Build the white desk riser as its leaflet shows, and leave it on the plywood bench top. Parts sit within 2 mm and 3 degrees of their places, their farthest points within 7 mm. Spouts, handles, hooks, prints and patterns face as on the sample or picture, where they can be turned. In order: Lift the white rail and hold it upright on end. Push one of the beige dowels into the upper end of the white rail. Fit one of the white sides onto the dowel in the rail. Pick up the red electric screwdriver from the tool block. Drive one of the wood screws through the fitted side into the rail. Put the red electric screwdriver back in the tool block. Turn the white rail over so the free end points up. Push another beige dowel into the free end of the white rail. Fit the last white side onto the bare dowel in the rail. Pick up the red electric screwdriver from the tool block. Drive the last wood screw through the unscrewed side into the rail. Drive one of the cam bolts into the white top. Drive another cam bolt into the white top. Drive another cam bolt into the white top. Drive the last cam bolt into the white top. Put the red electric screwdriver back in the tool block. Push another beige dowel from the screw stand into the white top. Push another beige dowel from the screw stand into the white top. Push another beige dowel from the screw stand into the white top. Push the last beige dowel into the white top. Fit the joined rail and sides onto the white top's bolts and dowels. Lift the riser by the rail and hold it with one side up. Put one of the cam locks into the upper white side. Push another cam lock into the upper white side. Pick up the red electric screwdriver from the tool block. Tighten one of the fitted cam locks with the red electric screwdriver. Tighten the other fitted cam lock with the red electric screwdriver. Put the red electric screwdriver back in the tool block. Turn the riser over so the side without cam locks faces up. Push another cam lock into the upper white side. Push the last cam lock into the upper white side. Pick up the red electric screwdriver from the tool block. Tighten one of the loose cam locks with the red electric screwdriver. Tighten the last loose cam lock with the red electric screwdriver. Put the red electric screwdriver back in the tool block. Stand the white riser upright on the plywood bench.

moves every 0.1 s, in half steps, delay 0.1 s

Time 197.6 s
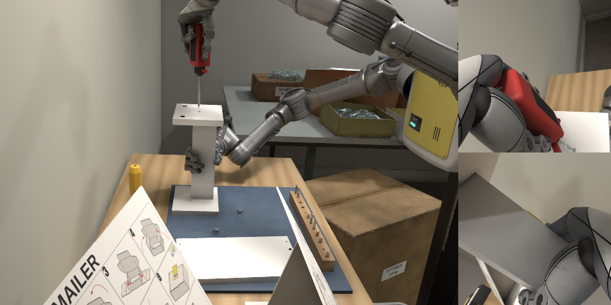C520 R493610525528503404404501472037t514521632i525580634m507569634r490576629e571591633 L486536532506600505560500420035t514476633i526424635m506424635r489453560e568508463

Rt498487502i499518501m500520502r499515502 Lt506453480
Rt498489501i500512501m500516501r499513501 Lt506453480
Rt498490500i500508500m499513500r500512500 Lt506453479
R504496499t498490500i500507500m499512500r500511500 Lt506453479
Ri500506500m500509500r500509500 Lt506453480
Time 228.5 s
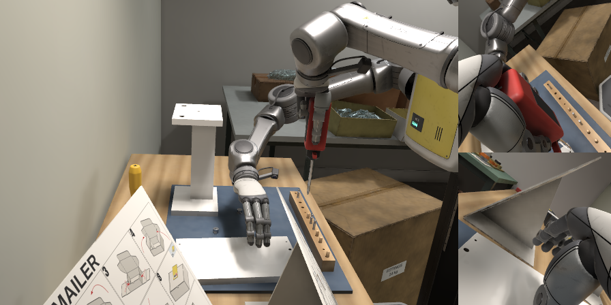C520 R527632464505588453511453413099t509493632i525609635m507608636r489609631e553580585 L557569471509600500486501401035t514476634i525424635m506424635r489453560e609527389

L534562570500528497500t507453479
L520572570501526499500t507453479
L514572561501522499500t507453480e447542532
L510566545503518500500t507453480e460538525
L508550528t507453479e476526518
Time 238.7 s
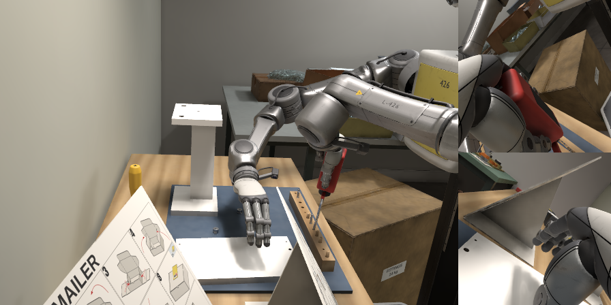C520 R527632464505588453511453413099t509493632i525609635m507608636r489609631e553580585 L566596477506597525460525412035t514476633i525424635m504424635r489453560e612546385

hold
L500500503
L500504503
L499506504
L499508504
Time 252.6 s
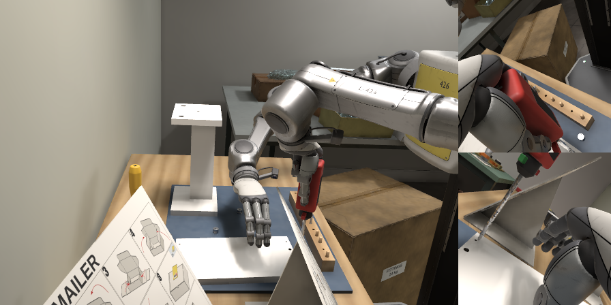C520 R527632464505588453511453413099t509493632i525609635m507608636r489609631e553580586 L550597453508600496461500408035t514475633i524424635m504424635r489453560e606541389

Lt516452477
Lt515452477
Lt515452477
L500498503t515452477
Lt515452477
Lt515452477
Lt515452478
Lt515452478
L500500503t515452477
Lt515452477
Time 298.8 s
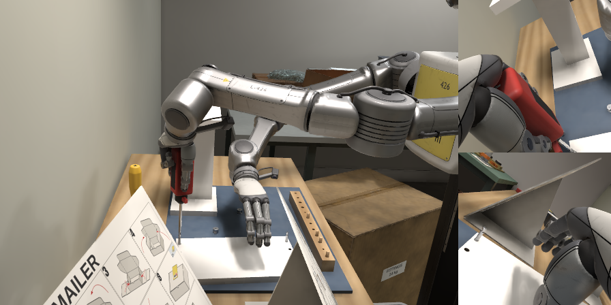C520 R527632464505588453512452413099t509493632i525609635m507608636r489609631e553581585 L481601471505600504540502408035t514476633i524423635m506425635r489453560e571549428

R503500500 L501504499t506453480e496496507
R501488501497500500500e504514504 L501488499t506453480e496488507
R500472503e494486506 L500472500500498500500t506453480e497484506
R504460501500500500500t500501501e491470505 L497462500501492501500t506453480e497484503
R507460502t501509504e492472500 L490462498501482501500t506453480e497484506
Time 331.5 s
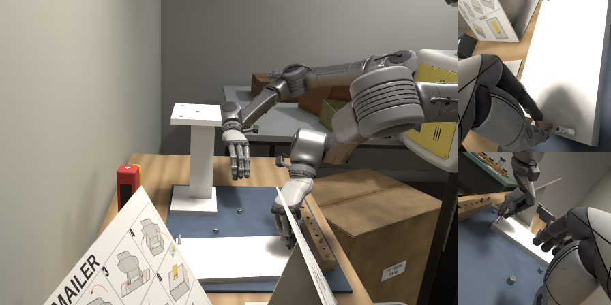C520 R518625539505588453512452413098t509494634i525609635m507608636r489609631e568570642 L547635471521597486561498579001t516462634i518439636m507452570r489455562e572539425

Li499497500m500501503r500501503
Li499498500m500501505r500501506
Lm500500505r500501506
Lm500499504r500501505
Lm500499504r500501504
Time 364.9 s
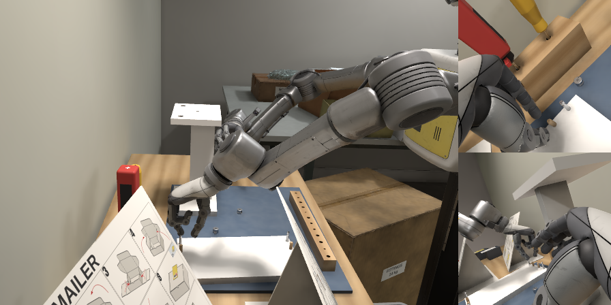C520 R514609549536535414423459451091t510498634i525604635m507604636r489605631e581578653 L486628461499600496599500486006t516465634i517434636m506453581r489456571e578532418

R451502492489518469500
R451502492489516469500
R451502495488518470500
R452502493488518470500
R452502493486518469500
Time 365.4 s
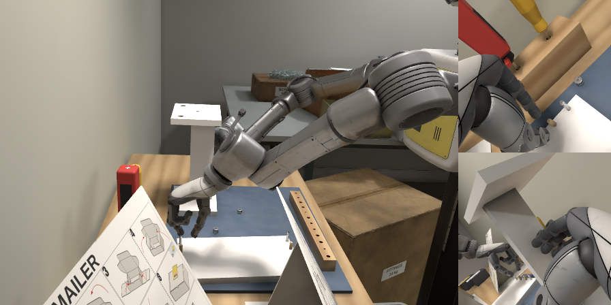C520 R500609547530515406408479467091t510498634i525604635m507604636r489605631e578582647 L486628461499600496599500486006t516465634i517434636m506453581r489456571e578532418

R453502492488516470500
R456502492489516472500
R466500494493512476500
R477500497495510483500
R489498497497506491500
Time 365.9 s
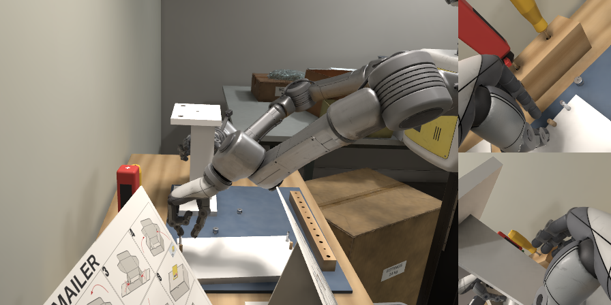C520 R489609545521501402402499479091t510498634i525604635m507604636r489605631e575585643 L486628461499600496599500486006t516465634i517434636m506453581r489456571e578532418

hold
hold
L503498500
hold
R502498493
R503498483500502500500
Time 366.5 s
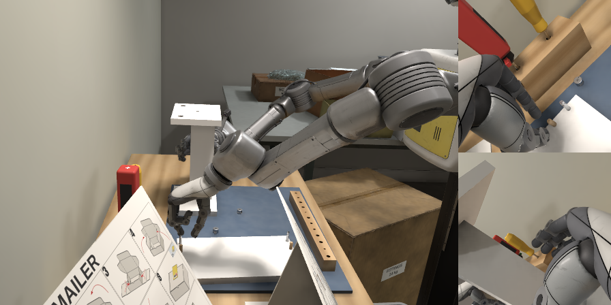C520 R488609545520500402402500480091t510498634i525604635m507604636r489605631e575585642 L486627461499600496599500486006t516465634i517434636m506453581r489456571e578532418

R503498469
R505498456499504501500
R508498448
R511498448500502500500
R512496449
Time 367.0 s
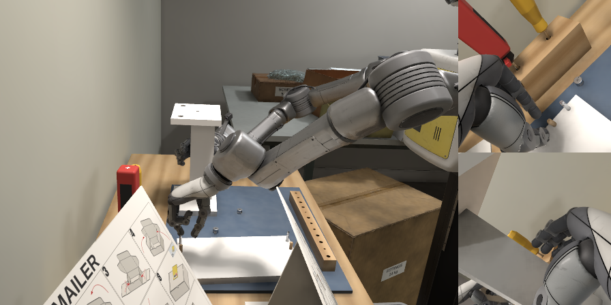C520 R489609534518500402402500482091t510498634i525604635m507604636r489605631e574591638 L486628461499600496599500486006t516465634i517434636m506453581r489456571e578532418

R512498452
R511500456
R508498468
R506498480
hold
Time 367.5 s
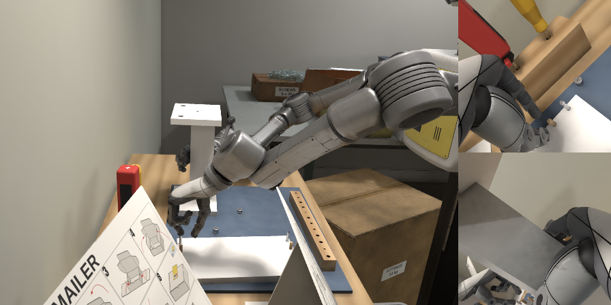C520 R491609525518500402402500482091t510498634i525604635m507604636r489605631e574595633 L486628461499600496599500486006t516465634i517434636m506453581r489456571e578532418

hold
hold
Rt501503500i500496500m500497500r500496500
Rt501504500i500495500m500496500r500495500
Rt501504500i500495500m500495500r500495500
Rt501504500i500495500m500495500r500495500
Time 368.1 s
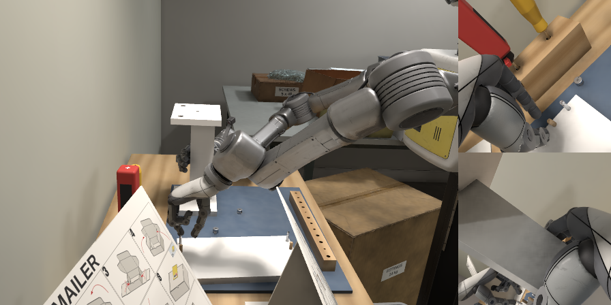C520 R491609524517500402402500483082t511502634i525599635m507601636r489600631e574595633 L486628461499600496599500486006t516465634i517434636m506453581r489456571e578532418

Rt501504500i500495500m500495500r500495500
Rt501504500i500495500m500495500r500495500
Rt501504500i500495500m500495500r500495500
Rt501505500i500495500m500495500r500495500
Rt501505500i500495500m500495500r500495500
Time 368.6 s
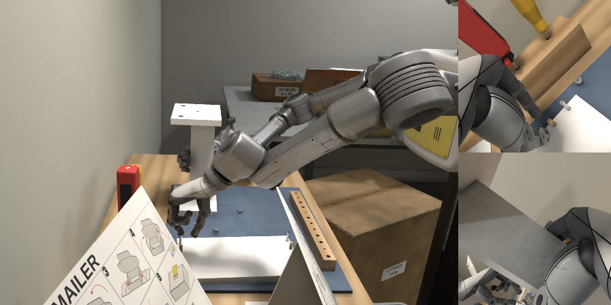C520 R491609524517500402402500483069t511507634i525592635m507593636r489593631e574595633 L486628461499600496599500486006t516465634i517434636m506453581r489456571e578532418

Rt501505500i500495500m500495500r500495500
Rt501505500i500495500m500495500r500495500
Rt501505500i500495500m500495500r500495500
Rt501504500i500495500m500495500r500495500
Rt501504500i500495500m500494500r500495500
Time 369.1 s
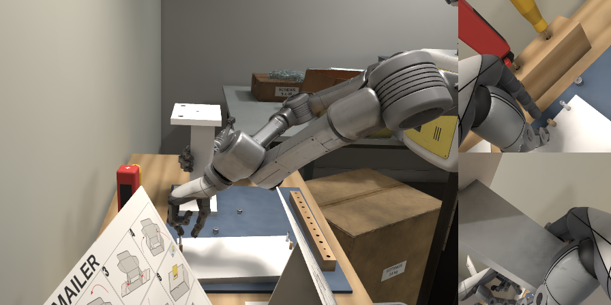C520 R491609524517500402402500483052t513515634i525583635m507585636r489584631e574595633 L486628461499600496599500486006t516465634i517434636m506453581r489456571e578532418

Rt501504500i500495500m500494500r500495500
Rt501504500i500495500m500494500r500495500
Rt501504500i500501500m500494500r500495500
Rt500499500m500494500r500495500
Rm500494500r500495500
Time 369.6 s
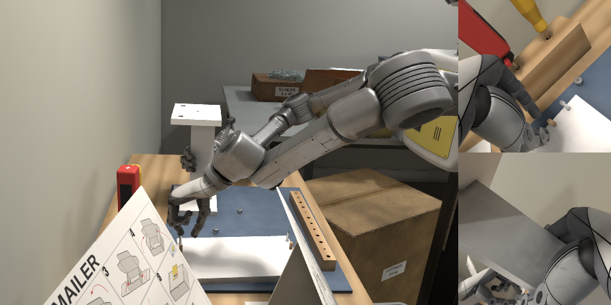C520 R491609524518500402402500482043t513519634i525581636m507575636r489576631e574595633 L486628461499600496599500486006t516465634i517434636m506453581r489456571e578532418

Rm500494500r500495500
Rm500494500r500495500
Rm500494500r500495500
Rm500494500r499500500
Rm500494500
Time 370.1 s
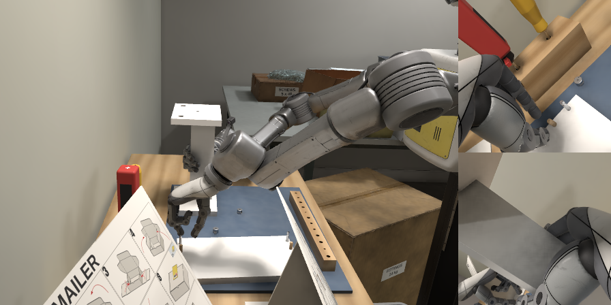C520 R491609524518500402402500482040t513517634i525581636m507565636r489570632e574595633 L486628461499600496599500486006t516465634i517434636m506453581r489456571e578532418

Rm500494499r500501500
Rt500503500i500499500m500499499r500499500
Rt502523496i499488498m500495497r500497499
Rt504541488i499478494m499491495r500494498
Rt505548481i498474492m499487494r500492498
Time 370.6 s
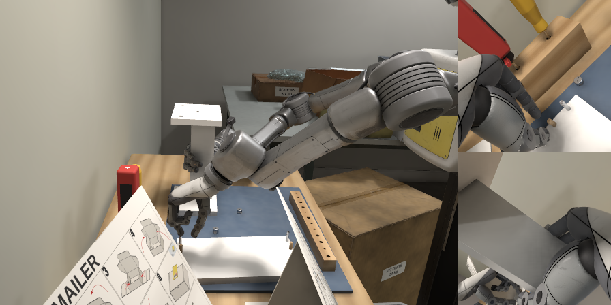C520 R491609524518500402402500482026t515525633i524574634m506560634r488570631e574595633 L486627461499600496599500486006t516465634i517434636m506453581r489456571e578532418

Rt504543483i498479494r500493498
Rt503540484i499484496r500493498
Rt503540484
Rt503541484
Rt503542484r500495499
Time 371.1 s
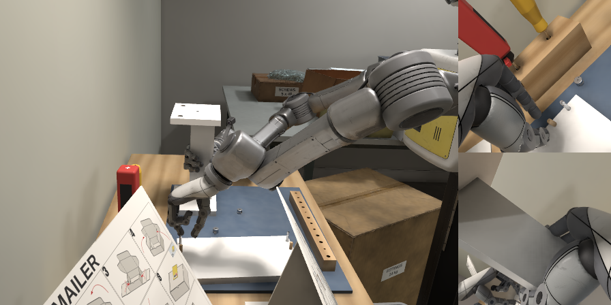C520 R491609524517500402402500483022t515526632i524570632m506558632r488567630e574595633 L486628461499600496599500486006t516465634i517434636m506453581r489456571e578532418

Rt503542484i498486497
R503492500t503542483m500492497 L500492497
R503484500t503542483 L495484491e496484513
R503470497t503542483 L486466480
R504454496t502542484 L477446470
R510448485502500493500t502542484 L470430460e500458517
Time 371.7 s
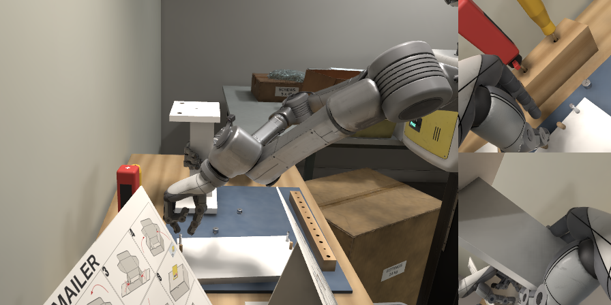C520 R491605524517499402402500483022t515526632i523571632m506558632r488567630e573594634 L483622457499600496599500486006t516465634i517434636m506453581r489456571e578526419

R513450471503500483500t502542483 L465422456e500464517
R519454454505498473500t502542483 L464420454
R522460442506498466500t502542484 L464422454
R524466435506498463500t501541484 L463420455
R525470434505498462500t501542484 L464420454
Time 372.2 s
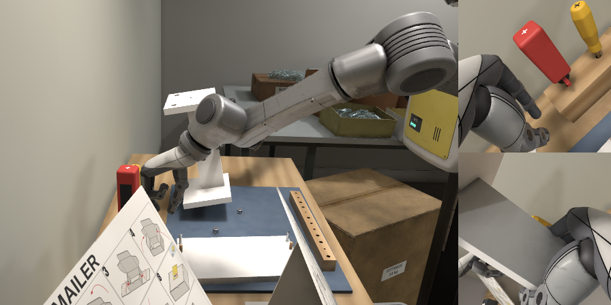C520 R495595512518497402405525482022t515526632i523571632m506558632r488567630e568587633 L473602446499600497599500486006t516465634i517434636m506453581r489456571e579518422

R527476433505498462500t501542484m499492498 L465424456
R528484431505498462500t501542484 L468430458
R528490431506498463500t501542483m500492497e463458458 L475442468
R528494431508498462500t500541484m500491496e461454454 L485460478
R528494431508498462500t500541484r501494499e463456450 L495478489
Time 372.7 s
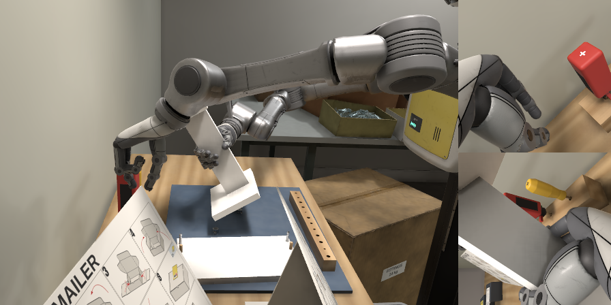C520 R501592495518494402420557482022t515526631i523571632m506558633r488567630e561579624 L464586436499600497599500486006t516465634i517434636m506453581r489456571e577519424

R530496430505498462500t500541484i500485497e464458446
R527496430505498462500t500541484e466456441
R527496430506498463500t499541484r500494498e469458439
R527500433506498463500t499541484m500492498r500493498e470454437
R527504435508498462500t499541484r500494498e474458436
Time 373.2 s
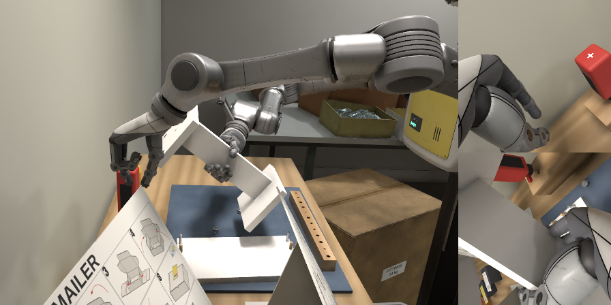C520 R507592476517490402445582482022t515526631i524571633m506558633r489566629e553571610 L464585435499600497599500486006t516465634i517434636m506453581r489456571e577519424

R525516440506498461500t499541484m500492497e479468435
R525528442505498462500t499541484m500491496e486484436
R522542448506498463500t499541484r500495499
R521544452508498462500t498541484
R522546454508498462500t498541484
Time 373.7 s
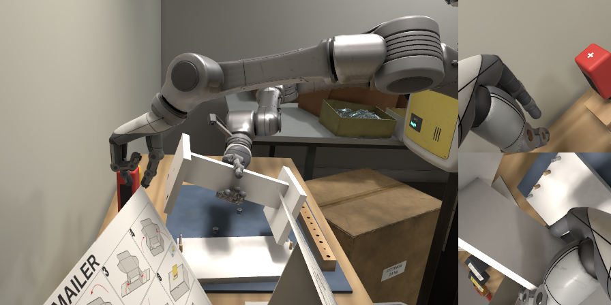C520 R511600462516488402474595484022t515526631i524571633m506558633r489566629e550568597 L464585435499600497599500486006t516465634i517434636m506453581r489456571e577519424

R522544454506498463500t498541484m499492498
R518534464505498470500t498541484
R513522476503500480500t498541484
R509510489503500489500t498541484m500491496
Rt497541484
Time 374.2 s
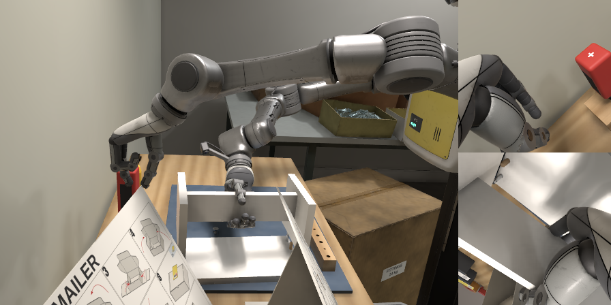C520 R515610452514486402500599486023t515526631i524571633m506559634r489567629e551575584 L464585435499600497599500486006t516465634i517434636m506453581r489456571e577519424

Rt497541484
Rt497541484m500492497
Rt497541484
Rt497541484
Rt497541484
R501494504t497541484 L506494506
Rt496541484
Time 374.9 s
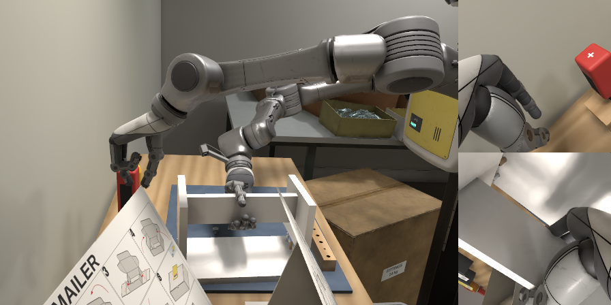C520 R515610452514487402501599487023t515526631i525571633m507558633r489567629e551576583 L464585435499600497599500486006t516465634i517434636m506453581r489456571e577519424

Rt496541484m499493498
Rt496541484
Rt496541484
Rt496541484m500492497 L507498504500502500500
Rt496541484m500491497 L518496507500504500500
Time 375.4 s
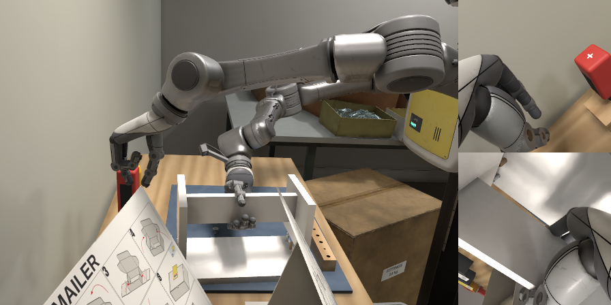C520 R515610452514487402501599487023t515526631i525571633m506559633r489567629e551576583 L464585436499600497599500486006t516465634i517434636m506453581r489456571e577519424

Rt495541484r500494498 L534496512500508500500
Rt495541484 L558496519500514500500e530476468
Rt495541484 L582496527500520500500e543466456
Rt495541483i499485496r500496499 L597494532501524499500e555464450
Rt495541483 L603496534501526499500
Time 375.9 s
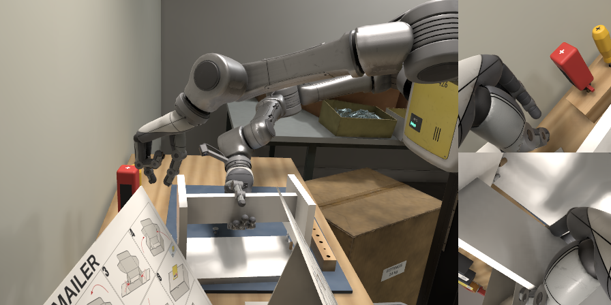C520 R515610452514487402501599487023t515526631i525571633m506559634r489566629e551576583 L479585440499600497596500473006t516465634i517434636m506453581r489456571e588510414

R503494503t495541484 L605498535501526499500
Rt494540484i499487497 L604498533501526499500
Rt494540485m499491496 L603498534503526497500e553488460
Rt494541484 L604500536503526497500e550488466
Rt494541484 L604502536501526496500
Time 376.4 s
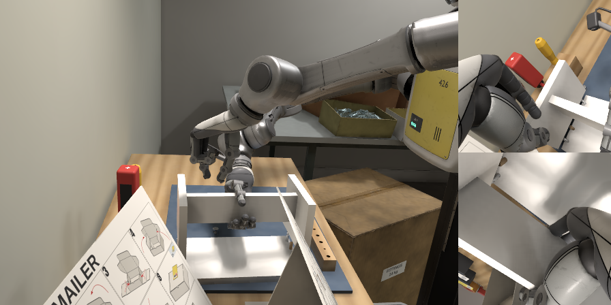C520 R515610452514487402501599487022t515526631i525570632m506559633r489566629e551576583 L505585448498600498587501451006t516465634i517434636m506453581r489456571e604505401

Rt494541484m500492497 L603506534500528497500
Rt494540484r500495499 L603512534500528497500
Rt493540484 L604518533501526499500e542504474
Rt493540484 L604518533503526497500
Rt493540484 L603518534503526497500
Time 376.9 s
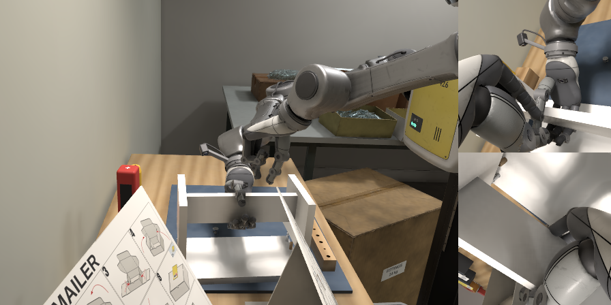C520 R515610452514487402501599487022t515527631i525570632m506559633r489567629e551576583 L531589456498600499574501432006t516465634i517434636m506453581r489456571e618505392

Rt493540485i498487498 L597516534500526497500
Rt493540485 L589516531500524497500
R503496503t493540484 L567512524500518497500e517502492
Rt493540484i499485496 L544508516501512499500e507500496
Rt493540484i499484496 L522502509
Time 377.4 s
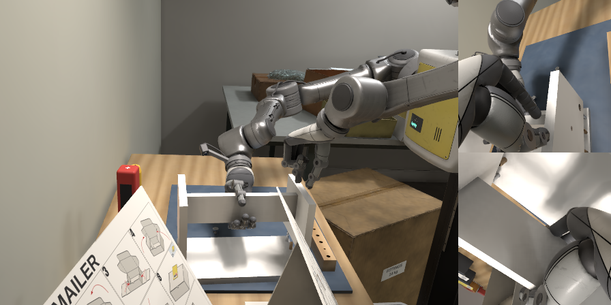C520 R515610453514487402501599487022t515527631i524572633m506559633r489567629e551576583 L550592462499600500561500420006t516465634i517434636m506453581r489456571e626507388

Rt493540485
R504496501503500500500t493540484i499487497 L504500504
Rt493540484
R503494503t493540484
Rt493540485
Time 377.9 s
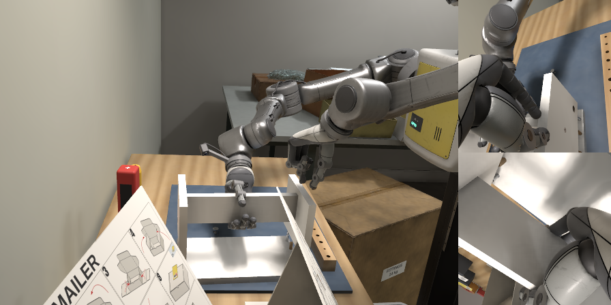C520 R515610453514487402501599487022t515527631i525571632m506559633r489567629e551575583 L551593463500600500560500420006t516465634i517434636m506453581r489456571e626507388

Rt493540485r501494498
Rt493540485
Rt493540485 L500498503
Rt493540485r500495499
Rt493540485r500496499
Rt493540485
Rt493540485i499487498r500495499
R503498503t493540485
R503502503t493540484
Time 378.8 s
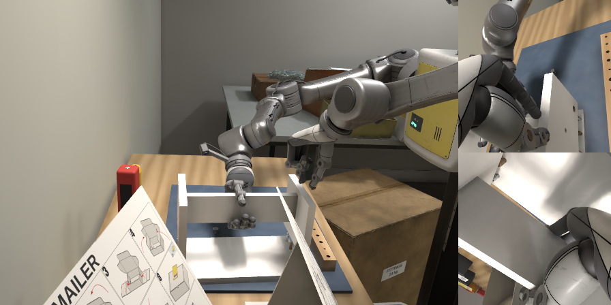C520 R515610453514487402501599487022t515527631i525571633m506559633r489566629e551575583 L551593463500600500560500420006t516465634i517434636m506453581r489456571e625507388

R504506501t493540485
R504506501t493540485
R503504503t493540485i498485496
Rt493540484
Rt493540485
